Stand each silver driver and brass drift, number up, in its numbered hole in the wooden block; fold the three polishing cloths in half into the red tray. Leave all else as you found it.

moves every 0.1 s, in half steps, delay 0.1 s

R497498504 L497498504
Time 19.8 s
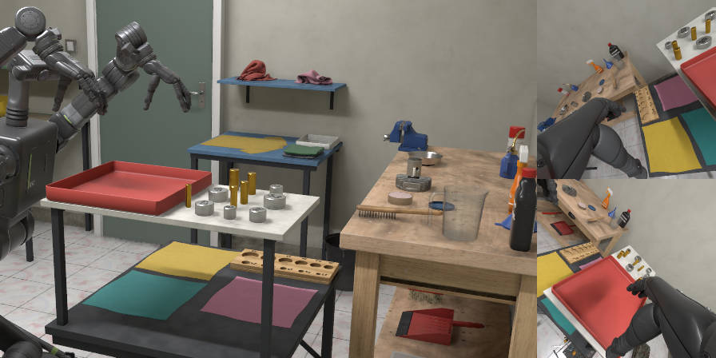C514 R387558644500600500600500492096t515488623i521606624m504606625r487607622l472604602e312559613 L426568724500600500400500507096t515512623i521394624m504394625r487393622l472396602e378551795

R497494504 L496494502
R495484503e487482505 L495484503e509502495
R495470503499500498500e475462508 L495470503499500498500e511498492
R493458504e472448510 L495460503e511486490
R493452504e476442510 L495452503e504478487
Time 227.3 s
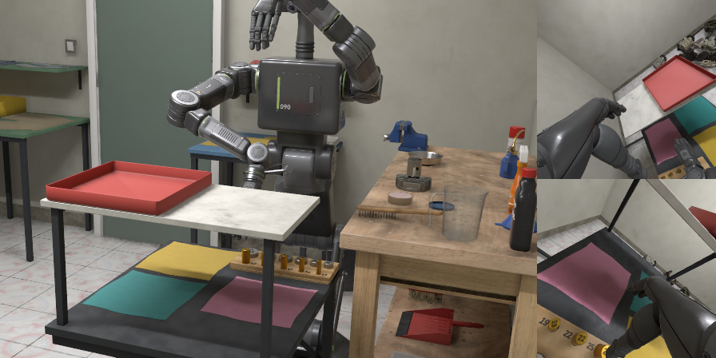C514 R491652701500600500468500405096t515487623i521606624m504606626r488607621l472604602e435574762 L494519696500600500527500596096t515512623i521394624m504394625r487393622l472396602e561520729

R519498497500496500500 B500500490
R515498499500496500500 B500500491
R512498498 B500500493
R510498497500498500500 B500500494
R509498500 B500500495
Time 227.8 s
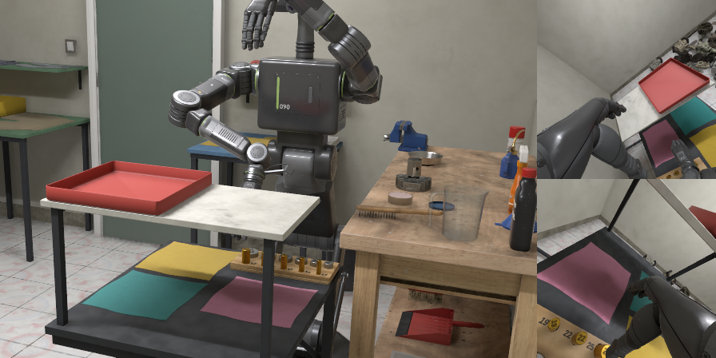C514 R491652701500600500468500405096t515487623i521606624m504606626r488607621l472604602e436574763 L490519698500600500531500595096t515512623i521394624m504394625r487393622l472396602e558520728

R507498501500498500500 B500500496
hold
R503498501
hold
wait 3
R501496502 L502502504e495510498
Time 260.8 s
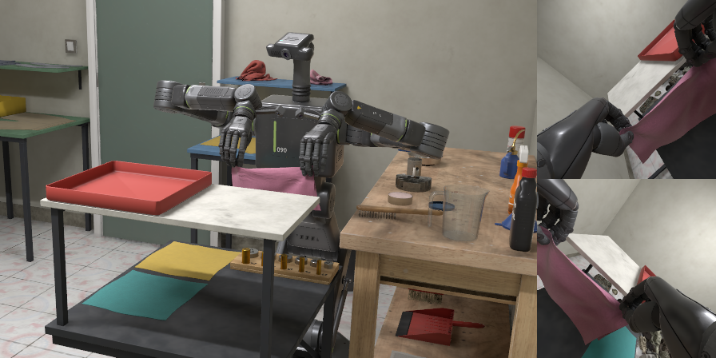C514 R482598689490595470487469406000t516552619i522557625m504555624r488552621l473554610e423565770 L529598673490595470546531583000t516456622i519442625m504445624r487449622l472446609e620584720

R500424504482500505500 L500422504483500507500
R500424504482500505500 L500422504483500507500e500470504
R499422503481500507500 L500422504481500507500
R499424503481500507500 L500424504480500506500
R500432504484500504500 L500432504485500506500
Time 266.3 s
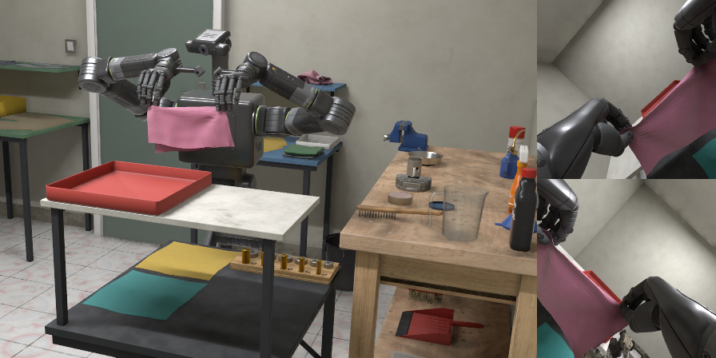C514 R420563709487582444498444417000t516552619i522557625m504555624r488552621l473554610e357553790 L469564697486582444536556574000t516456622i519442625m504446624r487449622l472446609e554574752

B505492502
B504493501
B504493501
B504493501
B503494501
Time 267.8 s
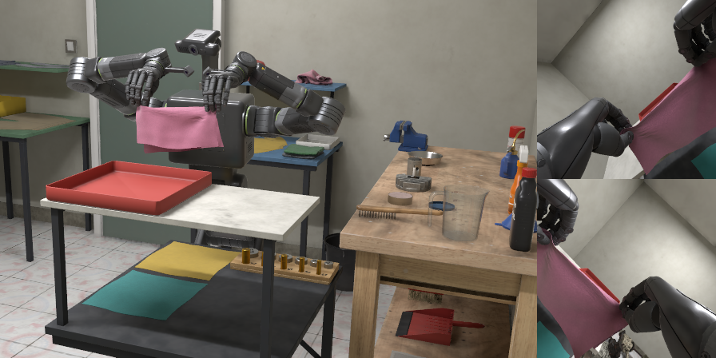C514 R413563706487582444498444417000t516552619i522557625m504555624r488552621l473554610e349553787 L462564695487582444536556575000t516456622i519442625m504446624r487449622l472446609e547574751

B501498500
B502497500
hold
B502497501
B502497501
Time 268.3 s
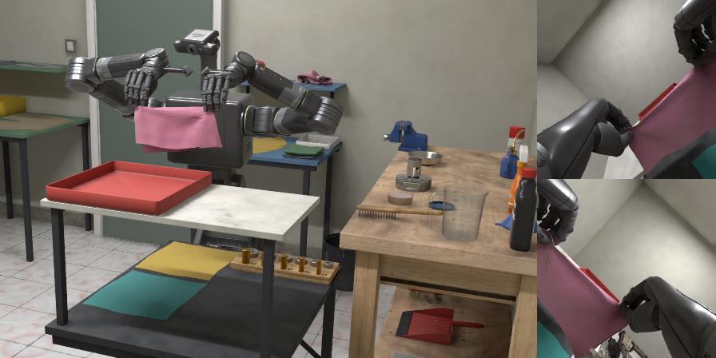C514 R412563706487582444498444417000t516552619i522557625m504555624r488552621l473554610e348553786 L461564694487582444535556575000t516456622i519442625m504446624r487449622l472446609e546574750

B502496501
B502496500
B502496501
B502496501
B502496501
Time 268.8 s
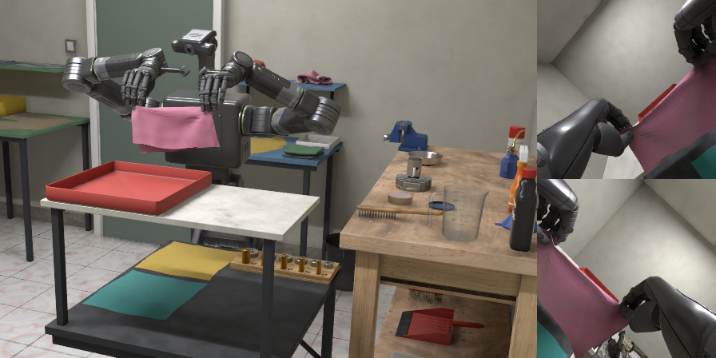C514 R411563705487582444499444417000t516552619i522557625m504555624r488552621l473554610e346553785 L459564694487582444535556575000t516456622i519442625m504446624r487449622l472446609e544574750

B502495501
B503495501
B503495501
B503496501
B502496501
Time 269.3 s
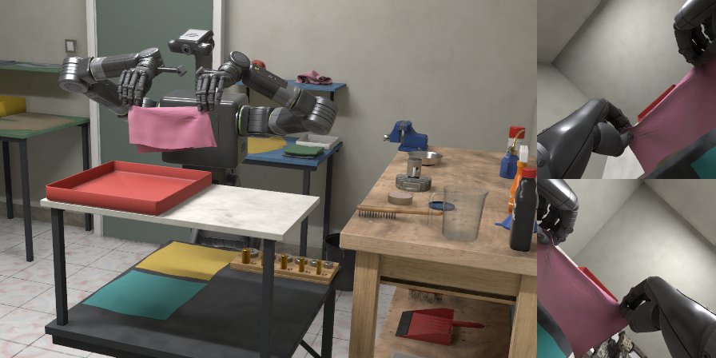C514 R408563704488582444499444417000t516552619i522557625m504555624r488552621l473554610e343553784 L457564693487582444535556575000t516456622i519442625m504446624r487449622l472446609e541574750

B502495501
B502495501
B503495501
B503496500
B502496500
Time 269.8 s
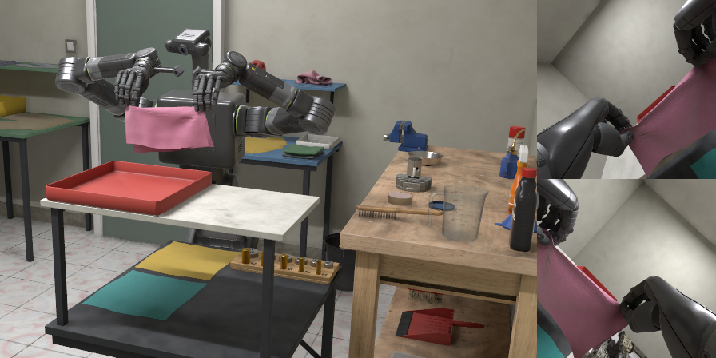C514 R406563703488582444499444417000t516552619i522557625m504555624r488552621l473554610e341553783 L455564693487582444535557575000t516456622i519442625m504446624r487449622l472446609e539574749

B502496501
B502496501
B502497501
B502497500
B502497501
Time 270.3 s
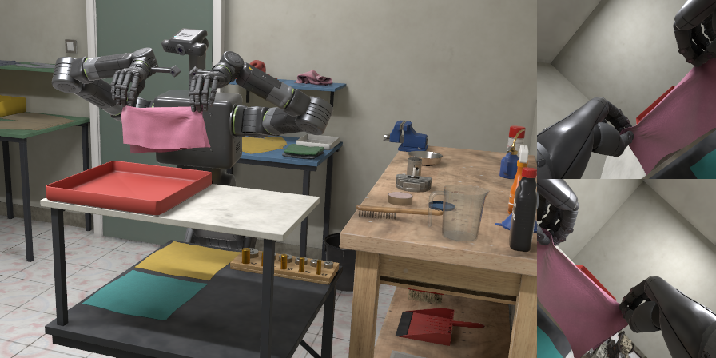C514 R404563702488582444499444417000t516552619i522557625m504555624r488552621l473554610e339553782 L453564692488582444534556575000t516456622i519442625m504446624r487449622l472446609e537574749

B501497501
B501498500
hold
B501499500
hold
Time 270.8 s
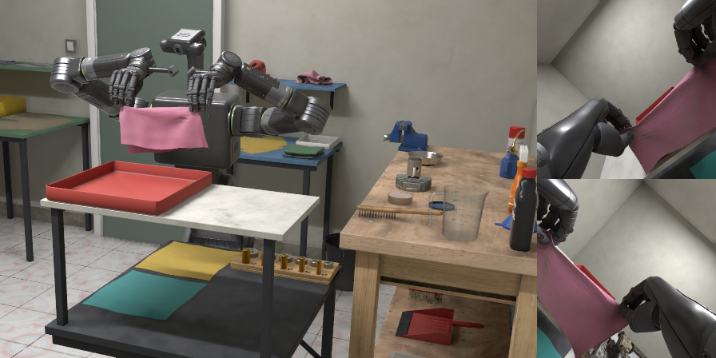C514 R403563702488582444499444417000t516552619i522557625m504555624r488552621l473554610e337553782 L451564691488582444534556575000t516456622i519442625m504446624r487449622l472446609e536574748

hold
hold
hold
hold
hold
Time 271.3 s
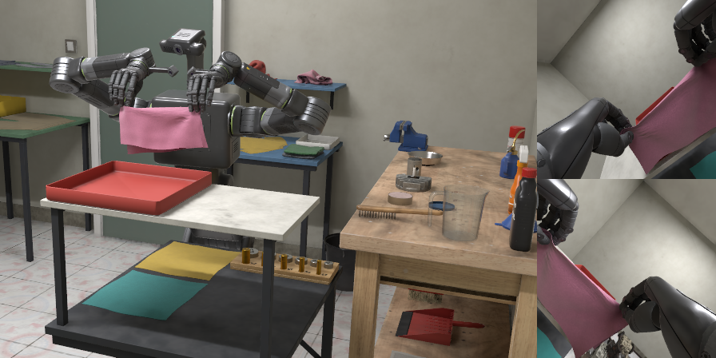C514 R403563702488582444500444417000t516552619i522557625m504555624r488552621l473554610e337553782 L451564691488582444534556575000t516456622i519442625m504446624r487449622l472446609e535574748

hold
hold
hold
hold
R500496496 L499496494
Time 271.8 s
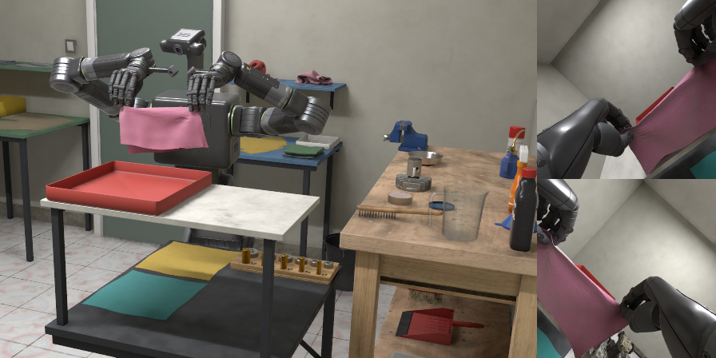C514 R403563702488582444500444417000t516552619i522557625m504555624r488552621l473554610e337553782 L451564691488582444534556575000t516456622i519442625m504446624r487449622l472446609e535574748

R501496484498502501500 L500496482498502501500
R501496472496504502500 L500496466496504500500
R502496465494504501500 L502496456494504501500
R504494455492506502500 L501494445492506502500
R503494449492506502500 L502492438492506502500
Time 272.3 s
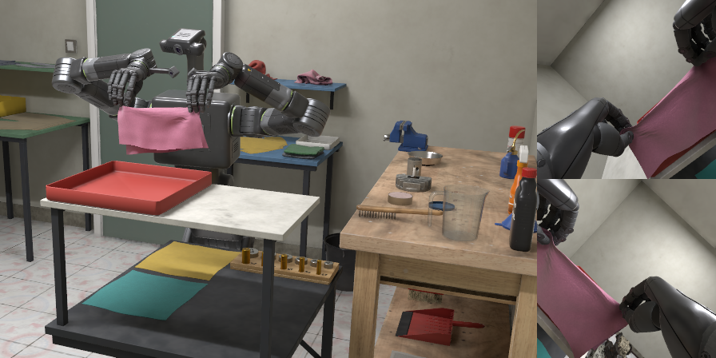C514 R403563697486581443499442418000t516552619i522557625m504555624r488552621l473554610e340553779 L452563686487581443536558573000t516456622i519442625m504446624r487449622l472446609e535576747

R504492446492508502500 L501492434492506502500
R504492446492508502500 L500492435493508504500
R504492446492506502500 L500492435493508504500e485508490
R501492445492506502500 L500492435490506503500e484500490
R496496445490504503500 L493496438490504503500e477502487
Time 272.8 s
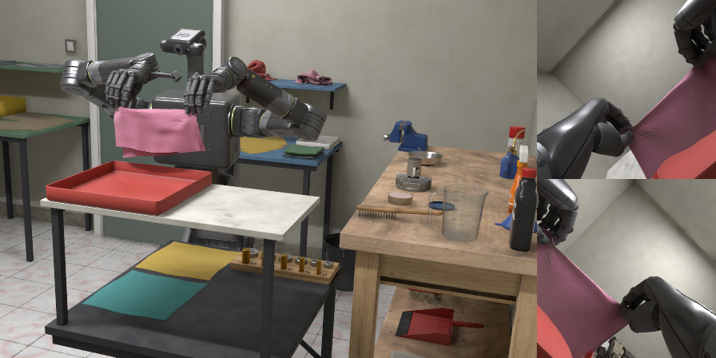C514 R404562683481577439495437422000t516552619i522557625m504555624r488552621l473554610e349554773 L452562668481577439539563568000t516456622i519442625m504446624r487449622l472446609e532578745

R490496447490504503500 L487496441490502503500
R483504446492502502500 L483504441492502502500
R479504443490500503500 L479502443490500503500
R478506444490500503500 L478502444490500503500
R478504446490500503500 L478504444490500503500
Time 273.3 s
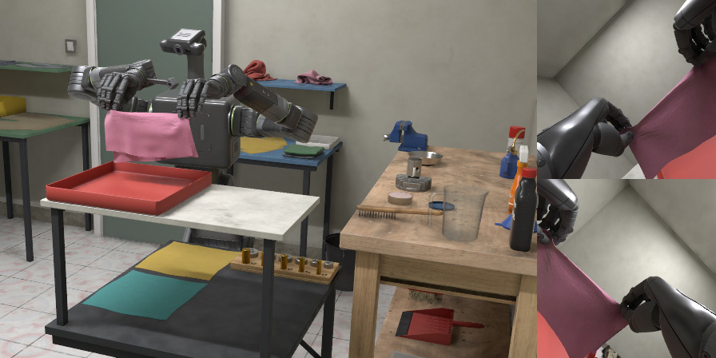C514 R402562665477572434494431428000t516552619i522557625m504555624r488552621l473554610e356558768 L449562649477571434539569561000t516456622i519442625m504446624r487449622l472446609e524580741

R478504446490500503500 L479504443490500503500
R478504444490500503500 L478504446490500503500
R478504444492500502500 L478504446490500503500
R478504444492500502500 L478504444490498503500
R477504447490500503500 L478504444491498505500
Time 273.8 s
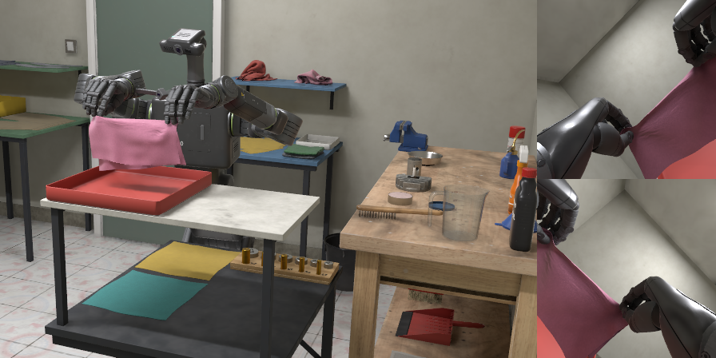C514 R396563649476566429496426433000t516552619i522557625m504555624r488552621l473554610e363563764 L444564633475566429538574555000t516456622i519442625m504446624r487449622l472446609e512581736

R478504446490500503500 L478506446493500504500
R479510448490500503500 L480510449492500502500
R481516456492500502500 L482512457492500502500
R487522471494500501500 L487520471494498501500
R490522485 L492524484
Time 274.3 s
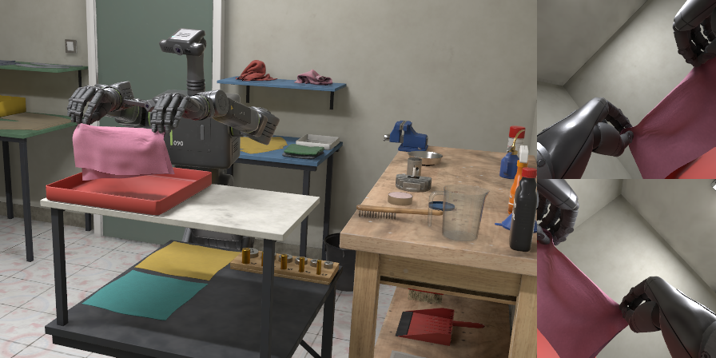C514 R391566634474560424498421438000t516552619i522557625m504555624r488552621l473554610e376570759 L439567618474560425536579550000t516456622i519442625m504446624r487449622l472446609e494580734

R495522496 L495524496
R497520504 L499520503498500501500
L498510505
R497502506
hold
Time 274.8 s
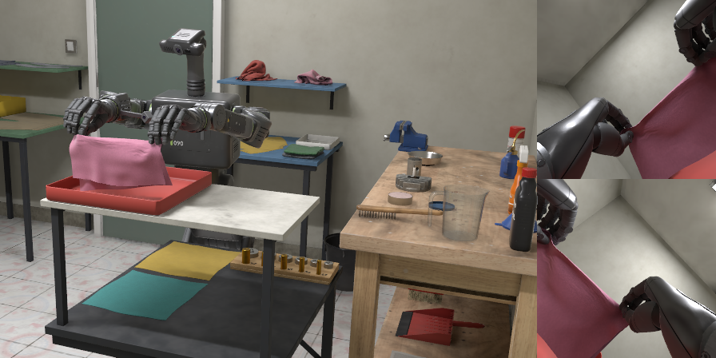C514 R390572631474559424498420439000t516552619i522557625m504555624r488552621l473554610e379574758 L438572615474559423535580549000t516456622i519442625m504446624r487449622l472446609e489582733

hold
hold
hold
R497498508
R498498510
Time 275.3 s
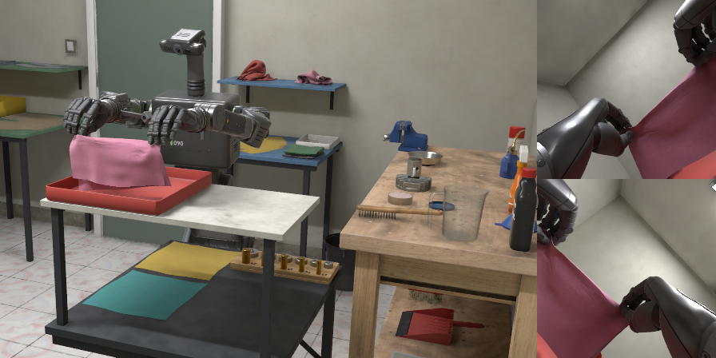C514 R390572631474559424498420439000t516552619i522557625m504555624r488552621l473554610e380574758 L438572615474559423535580549000t516456622i519442625m504446624r487449622l472446609e489582733

hold
hold
hold
hold
hold
